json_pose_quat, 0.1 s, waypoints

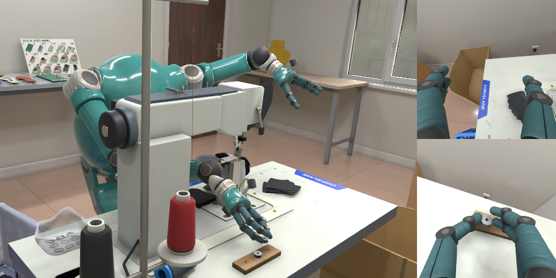R 816 -81 53, 88 7 -46, 23 -92 31, 15, tips 0 -16 146, 12 14 146, -12 17 146. L 564 393 330, 80 25 -55, 11 -96 -27, 126, tips 0 75 145, 12 -74 147, -12 -74 147. Base. Camera 1416 -832 586, -71 64 -29, 65 76 6
{"right": {"position": [0.816, -0.081, 0.053], "rotation": [0.072, 0.836, 0.182, 0.514], "gripper": 0.015, "thumb": [0.000, -0.016, 0.146], "index": [0.012, 0.014, 0.146], "middle": [-0.012, 0.017, 0.146]}, "left": {"position": [0.564, 0.393, 0.330], "rotation": [0.147, -0.880, 0.012, -0.451], "gripper": 0.126, "thumb": [0.000, 0.075, 0.145], "index": [0.012, -0.074, 0.147], "middle": [-0.012, -0.074, 0.147]}, "base": [0.000, 0.000, 0.000]}

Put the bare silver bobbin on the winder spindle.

{"right": {"position": [0.816, -0.081, 0.056], "rotation": [0.070, 0.834, 0.183, 0.516], "gripper": 0.000, "thumb": [0.000, -0.014, 0.145], "middle": [-0.012, 0.013, 0.146]}, "left": {"rotation": [0.147, -0.881, 0.012, -0.450]}}
